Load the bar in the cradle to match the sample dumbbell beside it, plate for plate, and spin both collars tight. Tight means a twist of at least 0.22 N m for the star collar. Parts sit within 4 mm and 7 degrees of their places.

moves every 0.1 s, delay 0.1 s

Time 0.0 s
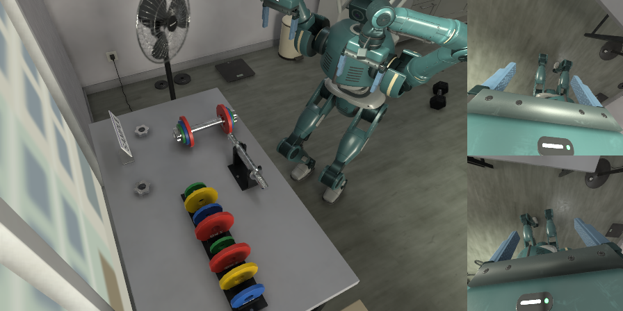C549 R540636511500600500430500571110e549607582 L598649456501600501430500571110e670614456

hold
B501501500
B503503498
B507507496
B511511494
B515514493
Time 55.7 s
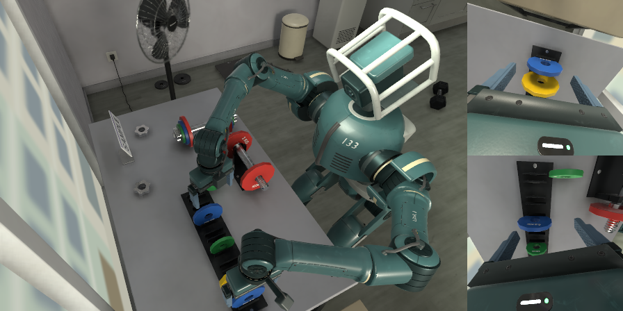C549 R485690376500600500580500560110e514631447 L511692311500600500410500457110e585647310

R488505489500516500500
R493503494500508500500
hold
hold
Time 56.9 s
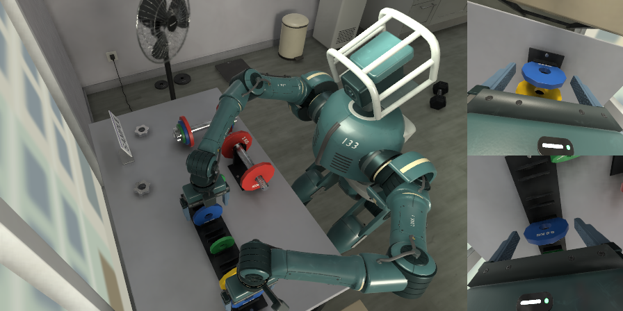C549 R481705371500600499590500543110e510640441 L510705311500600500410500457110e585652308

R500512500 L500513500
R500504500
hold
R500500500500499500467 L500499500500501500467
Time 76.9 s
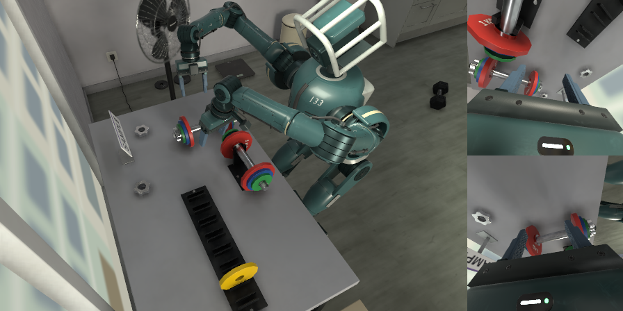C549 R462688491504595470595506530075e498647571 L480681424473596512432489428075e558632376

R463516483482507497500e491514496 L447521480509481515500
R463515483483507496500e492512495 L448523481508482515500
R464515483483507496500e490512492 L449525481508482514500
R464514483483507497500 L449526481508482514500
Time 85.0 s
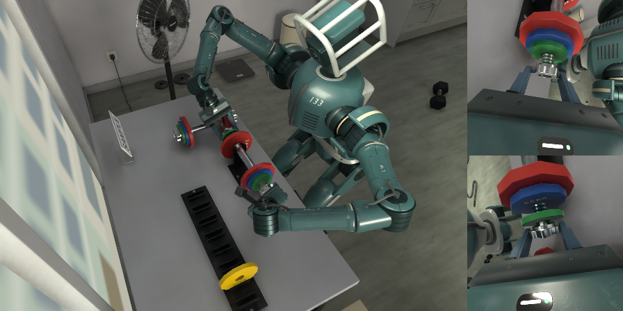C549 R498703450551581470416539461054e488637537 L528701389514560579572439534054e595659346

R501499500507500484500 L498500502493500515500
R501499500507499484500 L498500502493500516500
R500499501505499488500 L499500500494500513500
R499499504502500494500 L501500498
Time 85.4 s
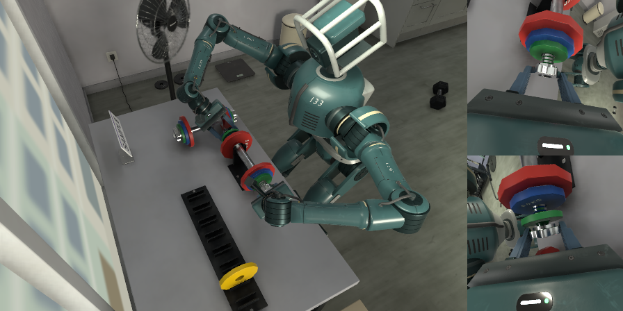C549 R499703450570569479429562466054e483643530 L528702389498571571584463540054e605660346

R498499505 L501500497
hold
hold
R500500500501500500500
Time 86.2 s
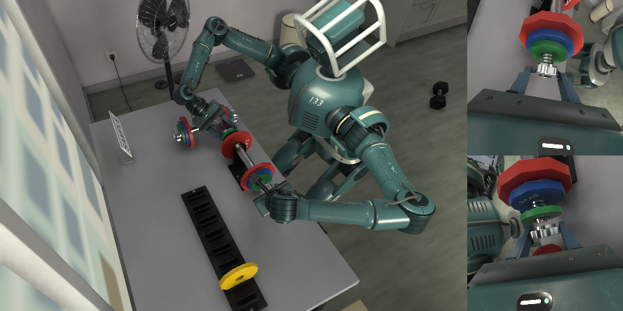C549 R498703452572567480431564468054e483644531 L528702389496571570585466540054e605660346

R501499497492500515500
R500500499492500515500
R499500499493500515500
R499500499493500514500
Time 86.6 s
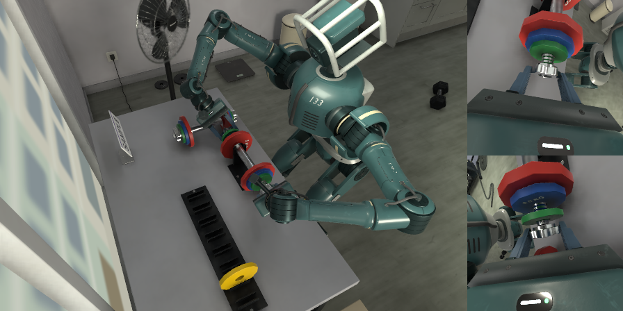C549 R498703451558577473420546462054e486638535 L528702389496571570585466540054e605660346

R500500498496501509500
R501500497
R501498497
R500497498
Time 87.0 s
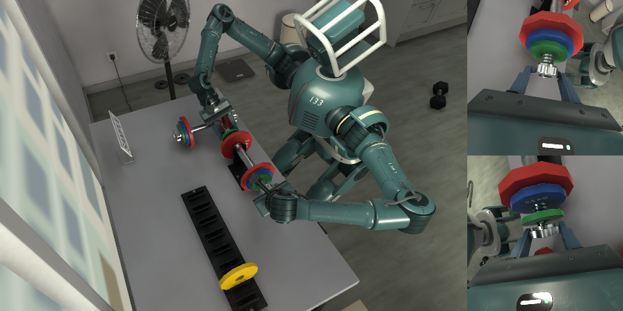C549 R498703450546582467414533461054e489635538 L528702389496571570585466540054e605660346

hold
R499500499
R498501499
R498503500
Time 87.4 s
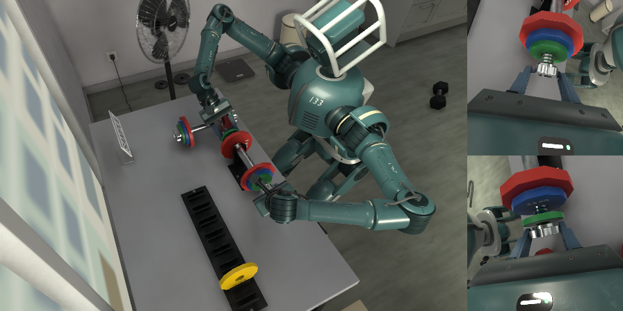C549 R498702449547582468414533460054e489635538 L528702389496571570585466540054e605660346

R499504500
R501504501
R502504501500500501500
R503503502
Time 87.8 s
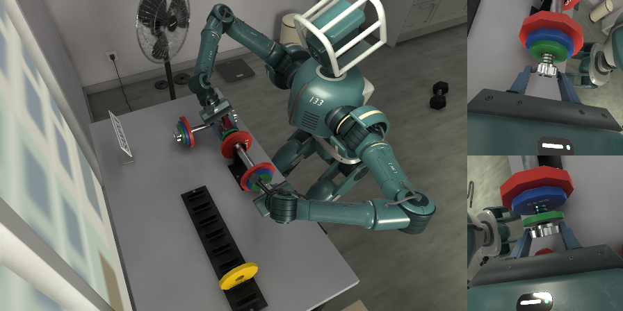C549 R498703449546582467414532460054e489635538 L528702389496571570585466540054e605660346

R503502502
R503500502
R502501501 L502500497
R501501501
R500501501
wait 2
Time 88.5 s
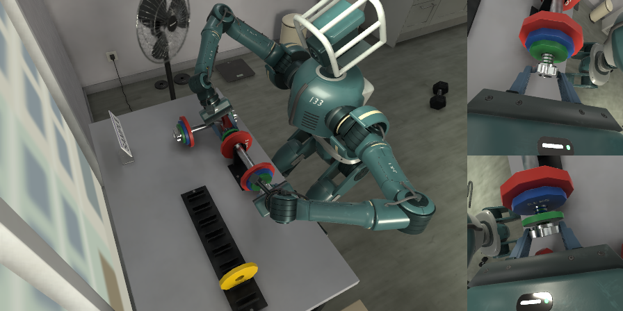C549 R498703449546582467414532460054e489635538 L528702389496571570585466540054e605660346

R501501500503499494500
R503500498506500488500
R503500498508500484500
R502500499508500484500
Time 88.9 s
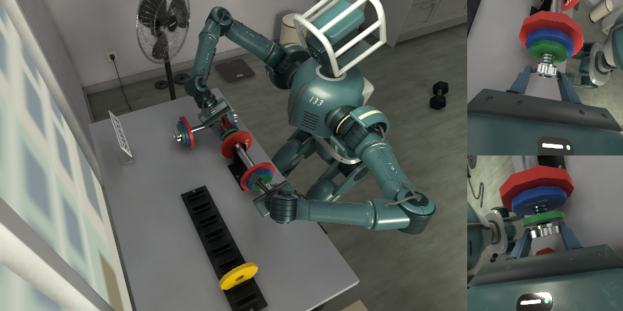C549 R498703450555578471418544462054e487637536 L528702389496571570585466540054e605660346

R502500499507499485500
R501500499507499486500
R500501501504500491500
R499501503
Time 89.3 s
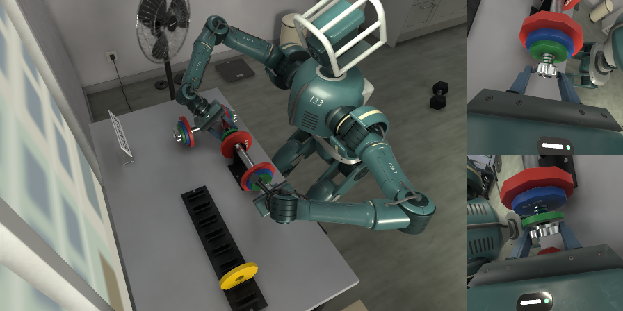C549 R499702450571567479430564467054e484642530 L528702389495571570585466540054e605660346

R498502503500500500500
hold
hold
R500500500500500500500 L500500500500500500500
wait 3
R500500500500500500512 L500500500500500500512
hold
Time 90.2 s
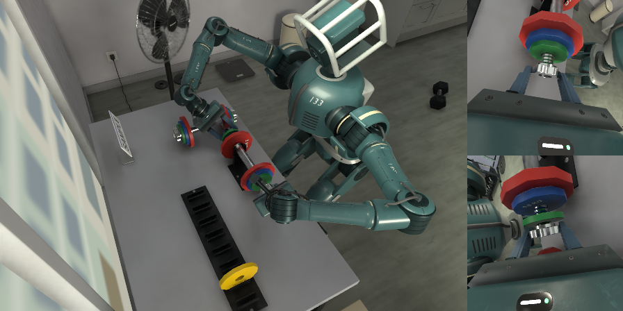C549 R499702450572566479431564467054e483643530 L528702389495571570585466540054e605660346

hold
hold
R500500501501499501500 L500500500498501499500
R498501503503497505500 L501501499494502497500
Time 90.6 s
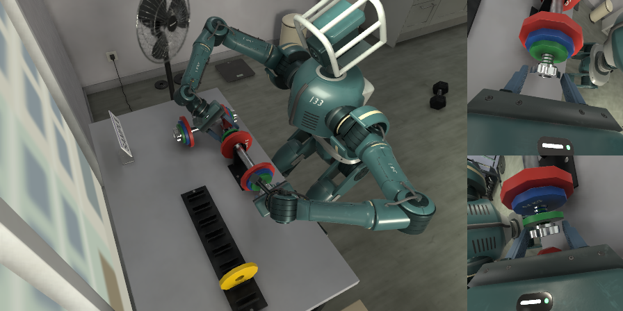C549 R499702450572566479431564467066e483643530 L528701389495571570585466540066e605660346

R497502503504495509500 L501501499490504495500
R498502501506494511500 L500500499487505493500
R500501500507493512500 L500500500485506492500
R499500500507493514500 L500500501484506492500
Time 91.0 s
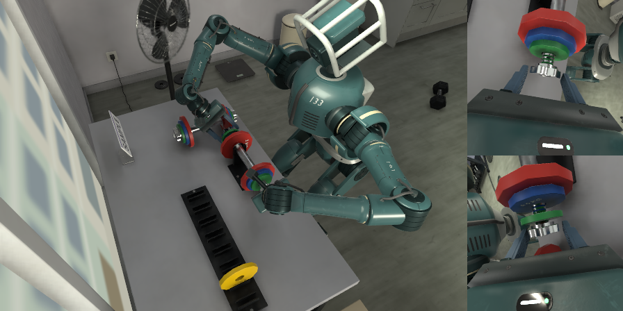C549 R498703451565575487426559466066e485640527 L528702388503579561585466540066e601656346

R499500500506493514500 L500500501484506493500
R499500500506493514500 L500501500484506493500
R500500500507493513500 L500501500484506492500
R500500500507493513500 L500501500485506492500
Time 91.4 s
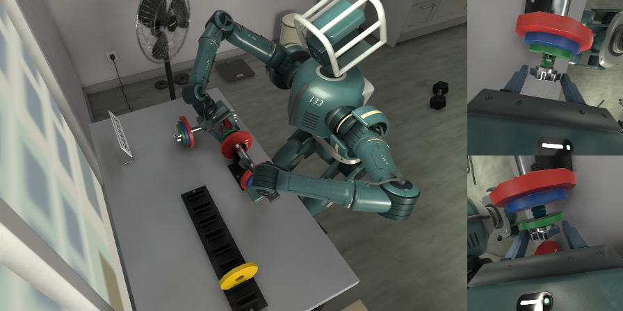C549 R498703451550586501420547464066e489633520 L528702388517590540585466540066e592649349

R499501500506493512500 L500500500486505493500
R499500500505494511500 L500500500488504494500e483485511
R499500500504496508500 L500500500491503496500
L500501500495502498500
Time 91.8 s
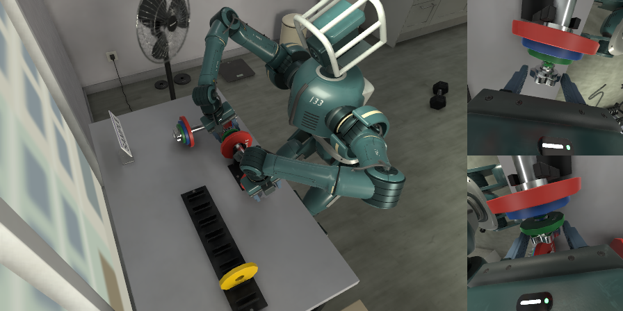C549 R498703451534593513416536459066e494627514 L528702388529594519585466541066e583643354

hold
L500500500
hold
hold
hold
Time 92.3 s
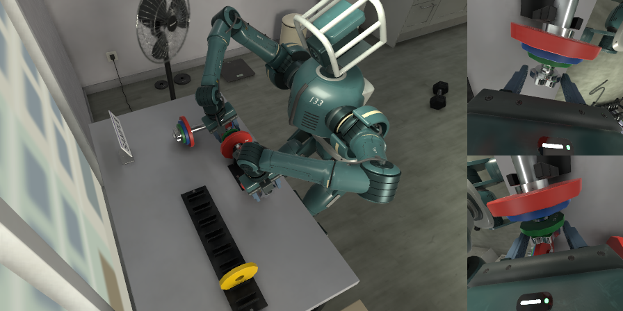C549 R498703451531594515416534459066e495626513 L528702388530594515585466541066e582642355

R501501499
hold
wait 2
R500500500500500500524
hold
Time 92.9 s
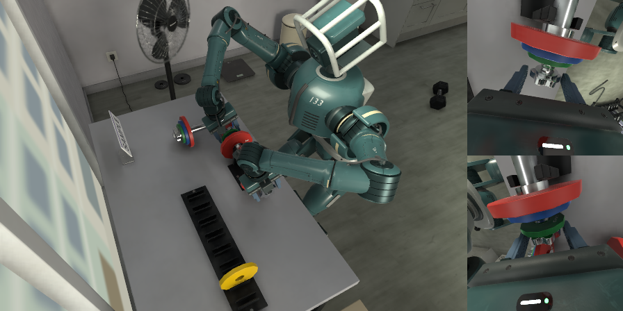C549 R498703450531594515416534459066e495626512 L528702388530594515585466541066e582642355

hold
hold
hold
hold
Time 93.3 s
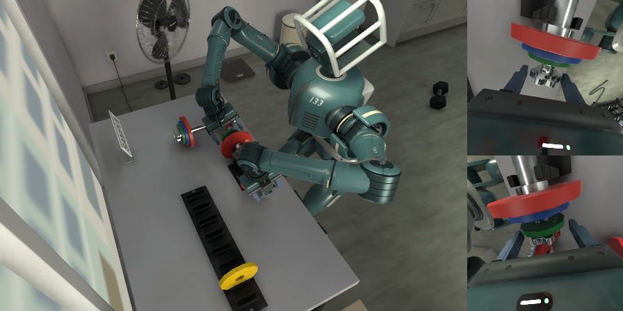C549 R498703450531594515416534459090e495626512 L528702388530594515585466541066e582642355

R501500499501500498500
R503501497503500494500
R505501494505500490500
R505501493505500489500
R504501495504500491500
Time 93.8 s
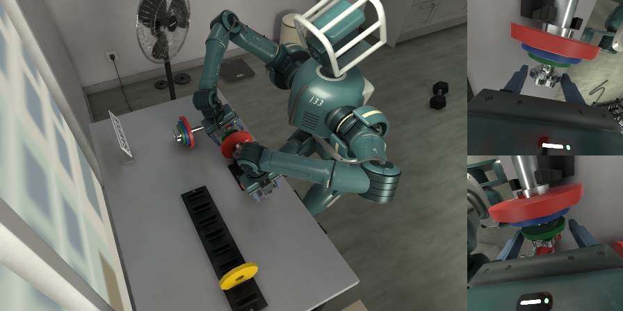C549 R499703449538591519419542460090e493629509 L528702388530594515585466541066e582642355

R503501498
R501500499501500499500
R500500500500500500465
R500500500
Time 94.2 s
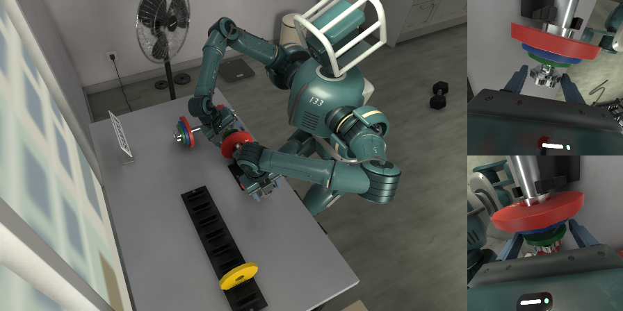C549 R500704448545587522422550462090e492633506 L528702388530594515585466541066e582642355

hold
hold
hold
hold
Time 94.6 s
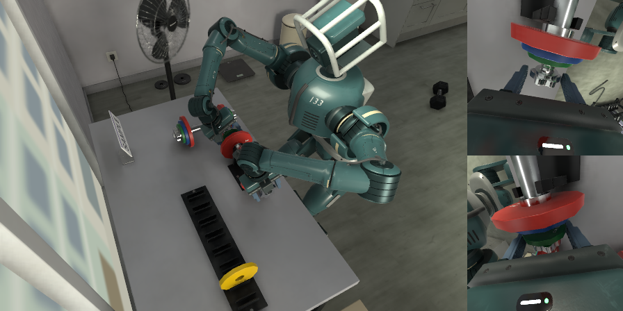C549 R500704448545587522422550462073e492633506 L528702388530594515585466541066e582642355

hold
R500499499
R500498499
R502498496
R504499493
R505499491
R504499491
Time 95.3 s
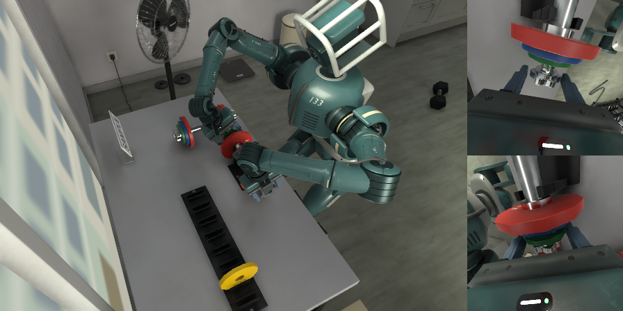C549 R501703446545587522422550462073e492633505 L528702388530594515585466541066e582642355

R503500493
R502501496
R501500498
R501500499500500500513
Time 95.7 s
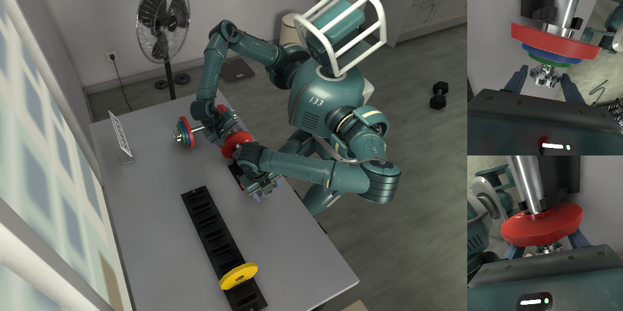C549 R502704443545587522422550462073e493633502 L528702388530594515585466541066e582642355

hold
R500500499
hold
hold
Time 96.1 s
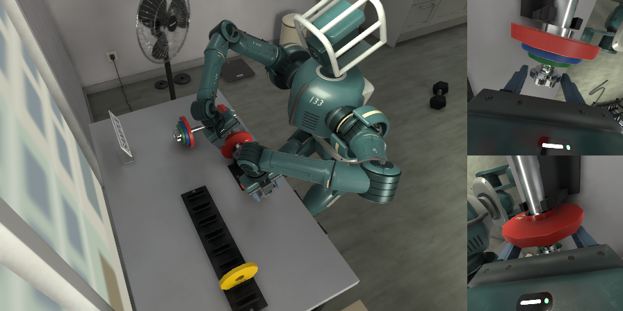C549 R503703443545587522422550462086e493633502 L528702388530594515585466541066e582642355

R498500503499500502500
R495499508498500504500
R492498513497500507500
R490497516496500508480
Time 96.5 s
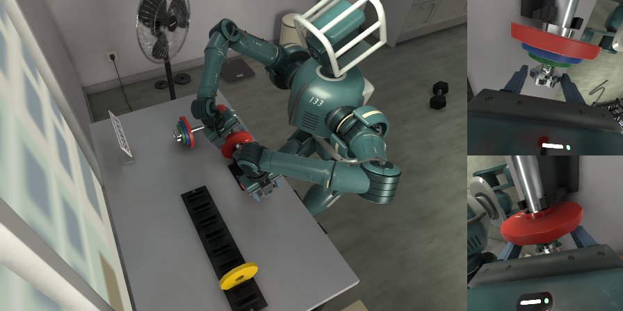C549 R501703445542589520420546461086e493631506 L528702388530594515585466541066e582642355

R490497515496500508500
R491497513496500507500
R495498508498500505500
hold
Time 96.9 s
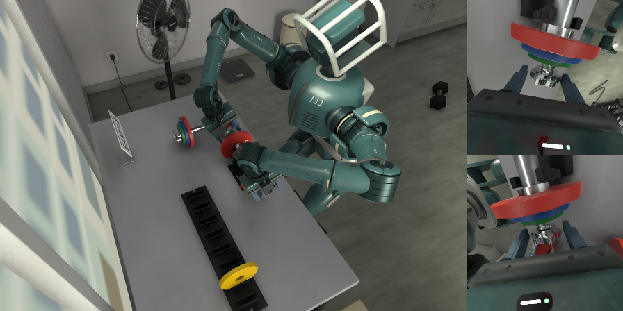C549 R497702451532594515416535459066e495626513 L528702388530594515585466541066e582642355

hold
R502498502500500500492 L500500500500500500492
R505499504
R510516506e500499501
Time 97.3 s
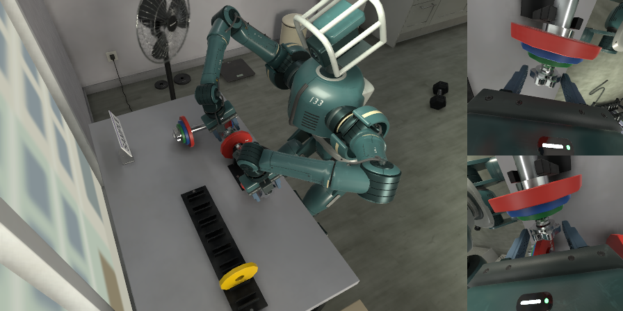C549 R497702452531594515416534459065e495626514 L528702388530594515585466541065e582642355

R514535506 L500500499
R507533502 L498500496
R494515496 L497503493
R485485492 L503520497
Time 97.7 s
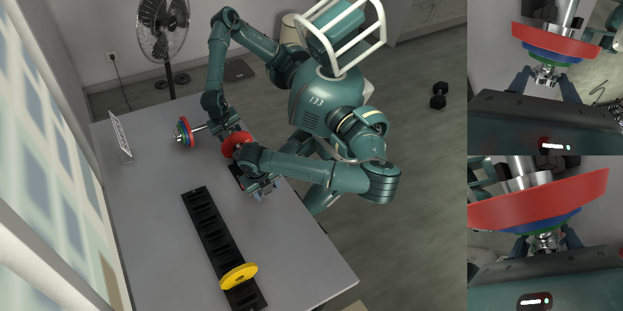C549 R501711453531594515415534459058e494627513 L528702388530594515585466541058e582642355

R483465491 L510537502
R493468495 L513531505
R505487501 L511508506
R514515506 L502478502
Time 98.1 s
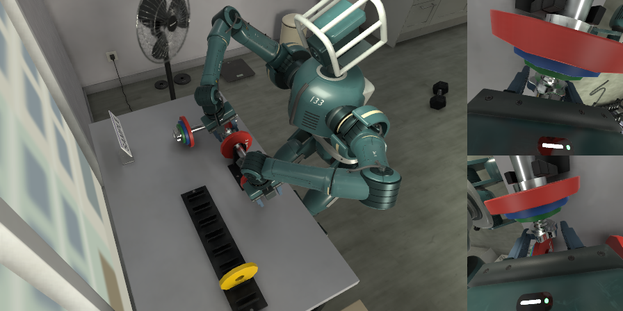C549 R497702451530594515415534459058e495626513 L532712388531594515585466541058e583645353

R515535507 L492461497500500500500
R506532503 L486470495
R493512496 L487494495
R485484491 L496523499
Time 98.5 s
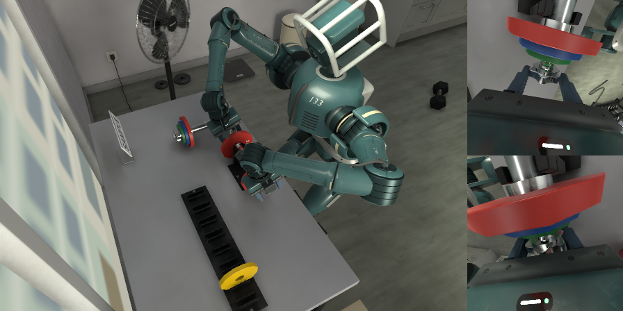C549 R501712452531594515415534459058e493628512 L529702387531594515585466541058e582642355

R484466491 L507539504e501511495
R493470495 L512530507e506507495
R505487501 L511507506e509500498
R514514506 L502478502
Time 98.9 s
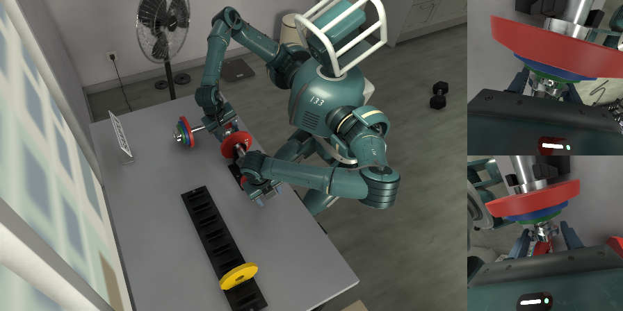C549 R497702450530594515416534459058e495626512 L531712389531594515585466541058e582645353

R515533507 L492462496
R506531503 L485471494
R494513497 L487494495
R486488493 L497523499
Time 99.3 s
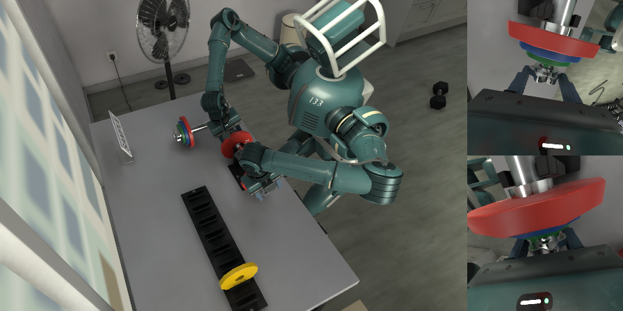C549 R501710452531594514415534459058e494628512 L529702388530594515585466541058e582642355

R486471493 L507539504
R493470496 L511530506
R505487502 L510506505
R514514506e502497502 L502479501
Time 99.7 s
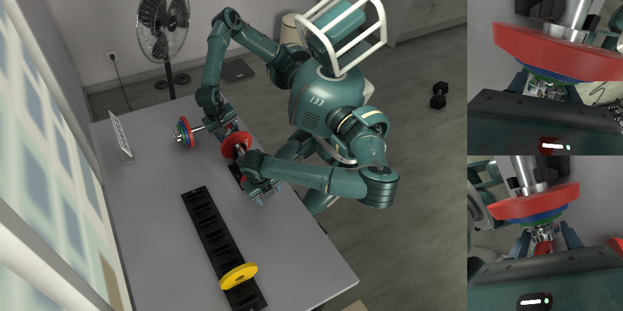C549 R498702450531594515415534459058e495627512 L531711390531594515585466541058e582645353

R514533507e497504497 L492463497
R506531503 L486472494
R494513496 L487494495
R486488492 L496522499
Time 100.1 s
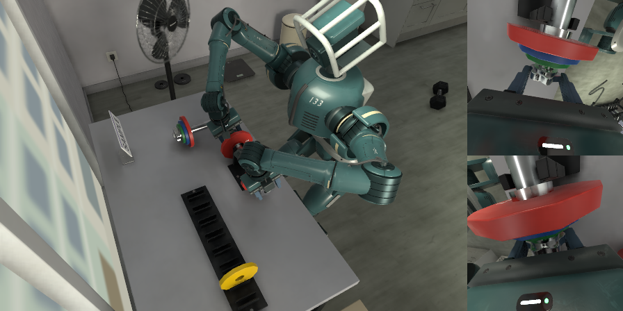C549 R501710451531594514415534459058e494627512 L528702389531594515585466541058e582642355

R486470493 L507538504e500510495
R493471496 L512529506
R505488501 L511507505
R514514506 L503482501
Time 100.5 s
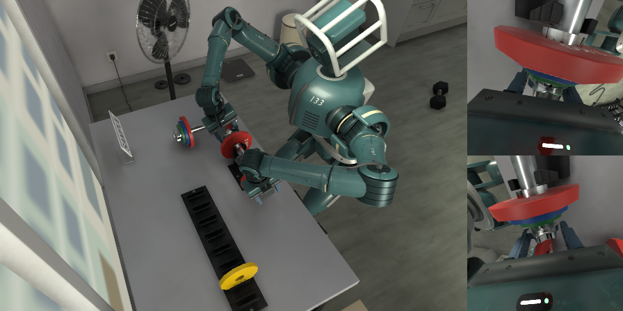C549 R498702449531594515415534459058e496625512 L531711391530594516585466541058e583644354

R514532506 L493467496
R506531503 L486473494
R494514496 L487494495
R486488492 L497522499
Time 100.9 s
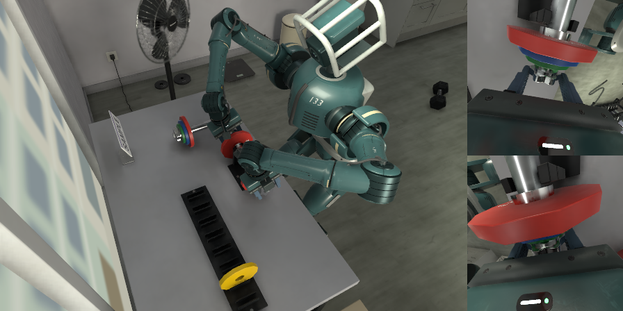C549 R502710451531594514415534459058e494627511 L528702389531594515585466541058e581641355

R486470493 L507538504
R493470496 L512529506
R504486501 L511507506
R512510505 L504482502
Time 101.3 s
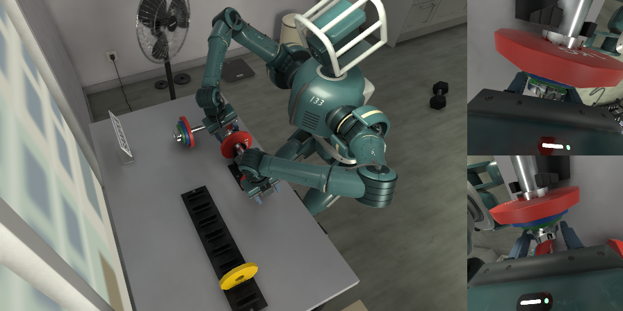C549 R498702449531594515415534459058e495626511 L530711391530594515585466541058e581645354

R511525505 L493467496
R503524502 L486472494e493488508
R493510496 L487493495e490494506
R487490492 L495518498
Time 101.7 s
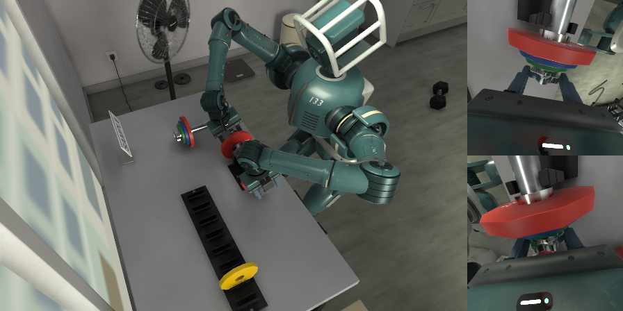C549 R501709450531594515415534459058e494628510 L527701390531594515585466541058e580641356

R488475493 L505530502
R495477496 L509523505
R506489502 L510505505
R512509505 L503483502
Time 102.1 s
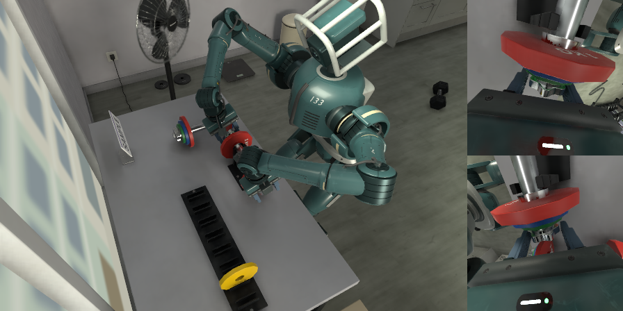C549 R498702448531594515416534459058e495626510 L529709391531594515585465541058e580644355

R511523505 L495471498
R503523501 L488479495
R494511496 L488497495
R487491493 L495517498
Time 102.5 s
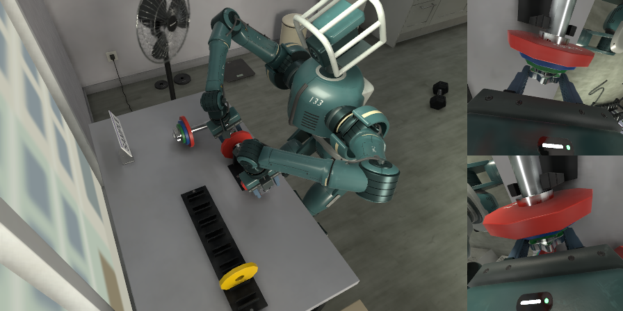C549 R501708449531594515415534459058e495627510 L528702391531594515585466541058e581641356

R488476494 L504528502
R495476497 L509521504
R505490502 L510505505
R512509505 L504484502
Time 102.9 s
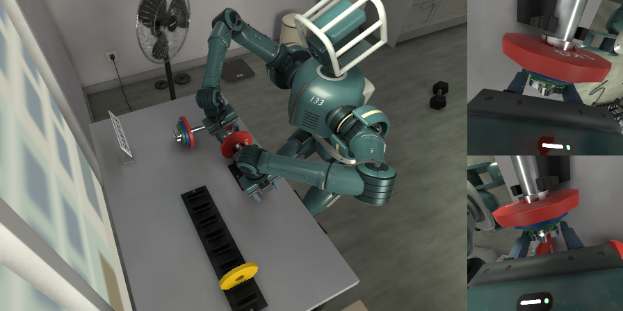C549 R498702448531594515416534459058e495626510 L529709391531594515585466541058e580644355

R512521506 L497472499
R509519504 L496478498e499490506
Re501500498 L499490500
L502497501
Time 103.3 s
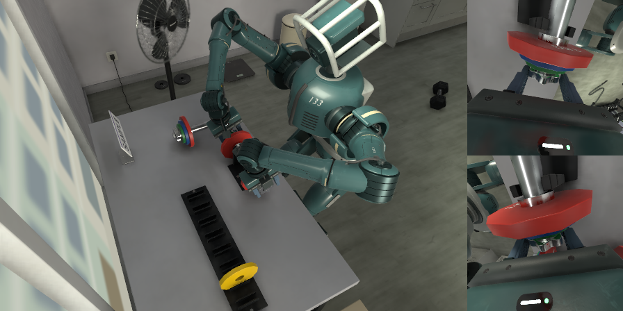C549 R502707449530594514415534459059e495627511 L528701391530594515585466541060e581641356

hold
hold
R497506500 L496502498
R490507497 L492506496
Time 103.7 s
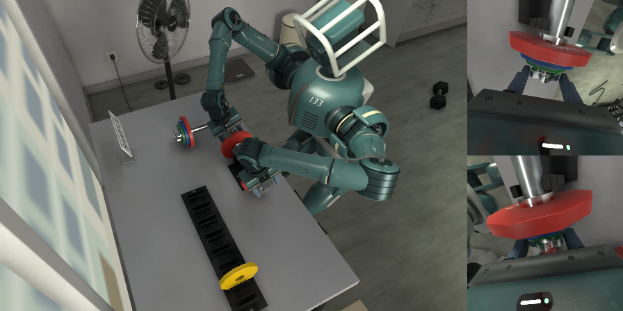C549 R502707449531594514415534459059e495626511 L528701391530594515585467541060e581640356

R486495496 L495519498
R488482497 L504528502
R495479499 L509521505
R505490503 L510504505
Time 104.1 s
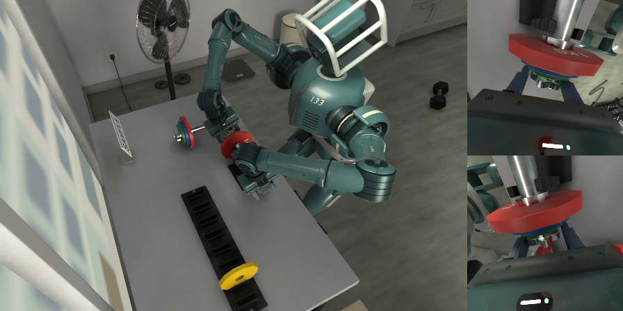C549 R499704448531594515416534459059e495627510 L528707391531594515585465541059e579643355

R512509506 L504484502
R512523505 L495472498
R503522501 L489480495
R493510496 L488497495
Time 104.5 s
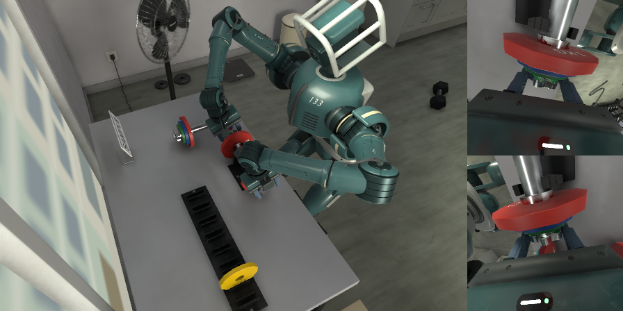C549 R501706449530594515415534459059e496626511 L528703392531594515585466541059e581642355

R487494494 L495517498
R489481495 L504528502
R495479498 L509521504
R505490503 L510505505
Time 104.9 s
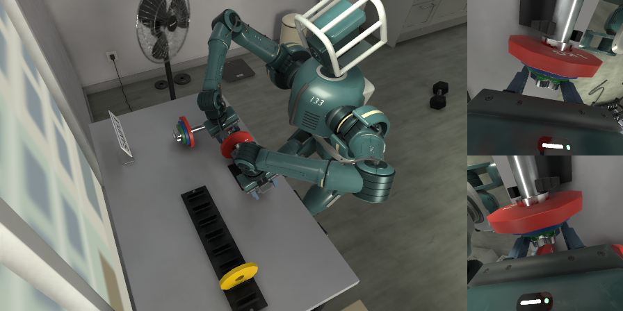C549 R499704447531594515416534459059e495627509 L528707392531594515585465541059e579643355

R512509506 L506489502
R511523504 L497478498e499489506
R503522501 L490481495e493490507
R493510496 L488496495
